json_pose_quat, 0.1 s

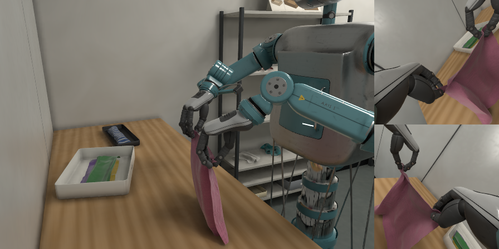R 501 -42 253, 16 14 -98, 94 26 20, 0, tips 16 46 121, 21 57 124, 4 55 123. L 541 162 250, 13 -9 -99, -90 41 -15, 0, tips 16 -42 123, 23 -57 125, 5 -55 125. Base. Camera 838 723 532, -36 -89 -29, -92 39 -2
{"right": {"position": [0.501, -0.042, 0.253], "rotation": [0.023, 0.597, 0.795, 0.106], "gripper": 0.000, "thumb": [0.016, 0.046, 0.121], "index": [0.021, 0.057, 0.124], "middle": [0.004, 0.055, 0.123]}, "left": {"position": [0.541, 0.162, 0.250], "rotation": [0.030, -0.539, 0.839, -0.071], "gripper": 0.000, "thumb": [0.016, -0.042, 0.123], "index": [0.023, -0.057, 0.125], "middle": [0.005, -0.055, 0.125]}, "base": [0.000, 0.000, 0.000]}

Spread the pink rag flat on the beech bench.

{"right": {"position": [0.516, -0.058, 0.265], "rotation": [0.019, 0.605, 0.789, 0.109], "thumb": [0.018, 0.060, 0.114], "index": [0.020, 0.043, 0.118], "middle": [0.005, 0.051, 0.121]}, "left": {"position": [0.548, 0.151, 0.263], "rotation": [0.035, -0.585, 0.806, -0.079], "thumb": [0.018, -0.062, 0.114], "index": [0.020, -0.041, 0.118], "middle": [0.004, -0.049, 0.121]}}
